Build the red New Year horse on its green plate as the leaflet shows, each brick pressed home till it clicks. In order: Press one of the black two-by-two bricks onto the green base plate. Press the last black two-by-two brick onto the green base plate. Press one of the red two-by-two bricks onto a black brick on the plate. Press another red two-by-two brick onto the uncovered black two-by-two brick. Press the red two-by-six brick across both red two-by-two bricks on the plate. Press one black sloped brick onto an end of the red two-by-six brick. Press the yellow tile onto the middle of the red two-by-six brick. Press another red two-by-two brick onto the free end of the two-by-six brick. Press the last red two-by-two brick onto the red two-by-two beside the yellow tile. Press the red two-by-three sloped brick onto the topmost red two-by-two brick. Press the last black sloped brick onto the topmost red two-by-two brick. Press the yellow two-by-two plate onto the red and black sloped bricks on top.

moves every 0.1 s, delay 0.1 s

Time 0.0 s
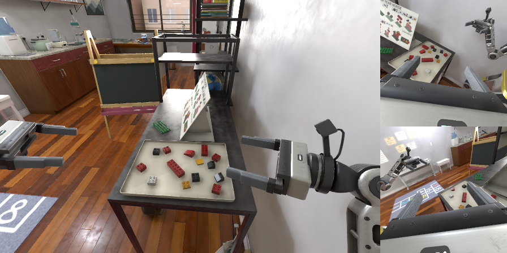C535 R524564317414516547549504587110e564605240 L424566326589534530533496406110e385577245 E516535

hold
B500500502
B500500506
B500500512
B500500519
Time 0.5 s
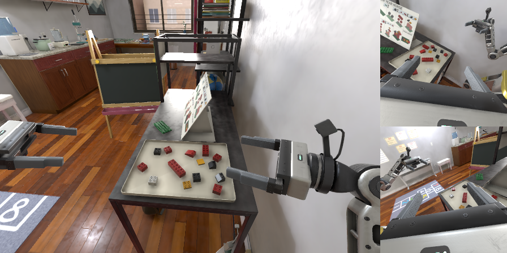C535 R524564317414516547549504587110e564605240 L424566326589534530533496406110e385577245 E516535

B500500526
B500500532
R499500500 L499500499 B500500537
B500500542
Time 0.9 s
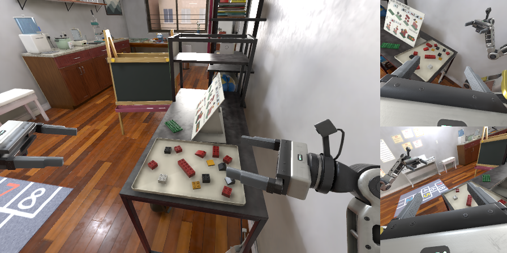C535 R524564317413516547549504587110e565605239 L424566326589534530533496406110e385577247 E516535

B500500548
B500500554
B500500559
B500500563
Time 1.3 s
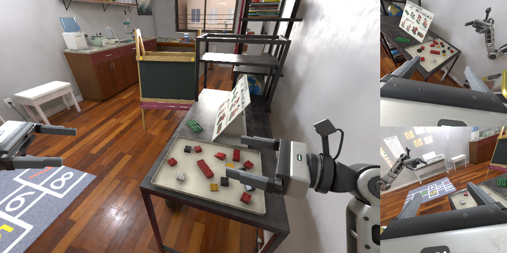C535 R524564317413516547549504587110e565605238 L423566326589534530533496406110e385578247 E516535

B500500567
B500500571
B500500574
L499500500 B500500577
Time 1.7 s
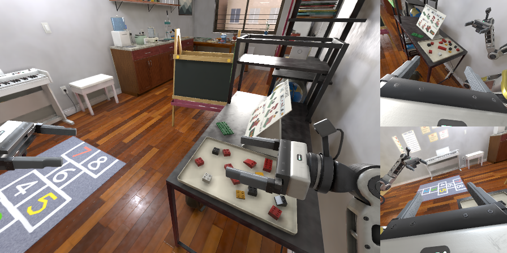C535 R524564317413516547549504587110e565605238 L423566326589534530533496406110e386578248 E516535

R500500500 B500500580
B500500582
B500500584
R500500500 B500500585
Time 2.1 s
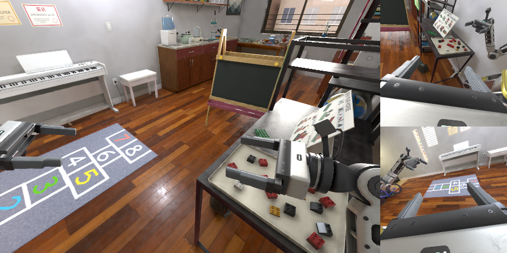C535 R524564317413517547549504587110e565605238 L423566326589534530533496406110e386578248 E516535

B500500586
B500500586
B500500586
B500500585
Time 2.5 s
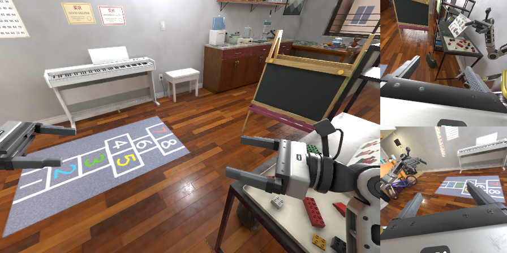C535 R524564317413517547549504587110e565605238 L423566326589534530533496406110e386578248 E516535

B500500584
B500500582
B500500580
B500500578
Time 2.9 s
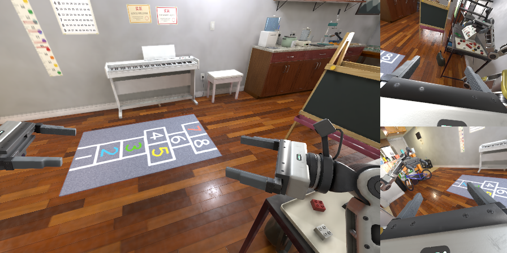C535 R524564317413517547549504587110e565605238 L423566326589534530533496406110e386578248 E516535

B500500575
B500500571
B500500567
L501500500 B500500564
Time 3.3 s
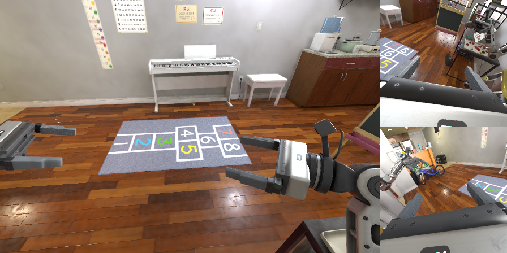C535 R524564317413517547549504587110e565605238 L423566326589534530533496406110e386578248 E516535

B500500559
B500500554
B500500549
B500500544
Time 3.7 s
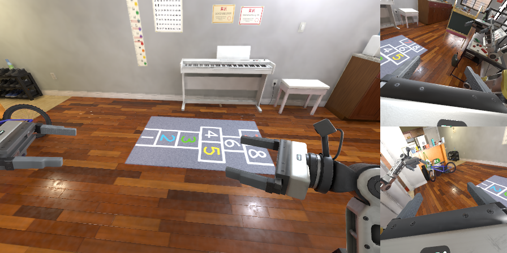C535 R524564317413517547549504587110e565605239 L423566326589534530533496406110e385578247 E516535

B500500538
B500500532
R501500500 L501500501 B500500526
B500500520
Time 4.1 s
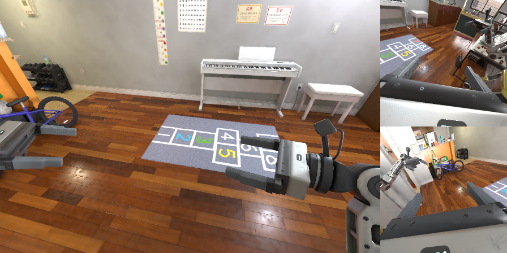C535 R524564317414516547549504587110e564605239 L423566326589534530533496406110e385578246 E516535

B500500513
L501500500 B500500507
B502500501
B507500498
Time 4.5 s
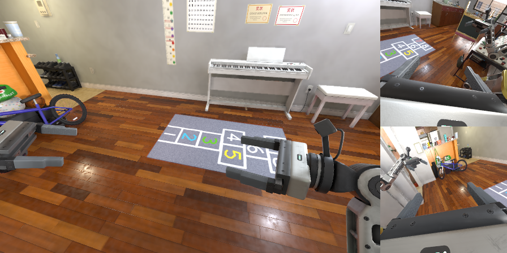C535 R524564317414516547549504587110e564605240 L424566326589534530533496406110e385577245 E516535

R501500500 B514500495
B523500493
B531500490
B538500488
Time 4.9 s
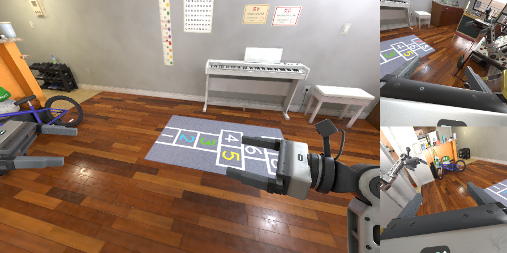C535 R524564317414516548549504587110e564605239 L424566326589534530533496406110e385578243 E516535

B544499486
B550499485
B555499483
B560499481
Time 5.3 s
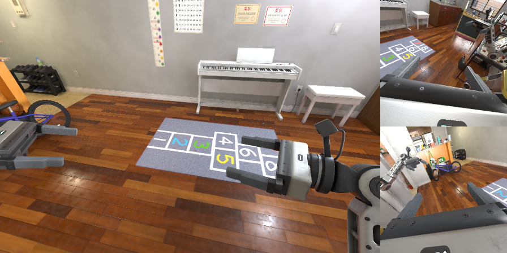C535 R524564317414516547549504587110e563605238 L424566326589534530533496406110e384578242 E516535

B564499479
B567499478
B570498478
B571498478
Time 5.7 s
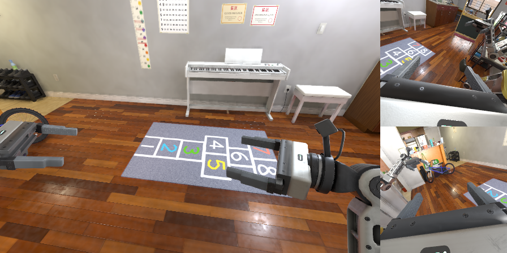C535 R524564317414517547549504587110e563605237 L424566326589534530533496406110e384577240 E516535

B572498477
B572499477
B572499477
B570499478
